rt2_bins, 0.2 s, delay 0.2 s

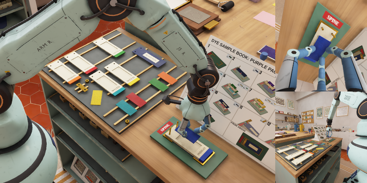R 433 -323 75, 0 0 -100, 100 1 0, 31, tips 0 -26 147, 17 13 146, -18 13 145. Base. Camera -174 -638 880, 53 48 -70, 70 -72 3

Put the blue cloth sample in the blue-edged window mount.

0 128 127 123 128 128 128 226 128 128 128 128 128 128 128 128 128 128 128 128
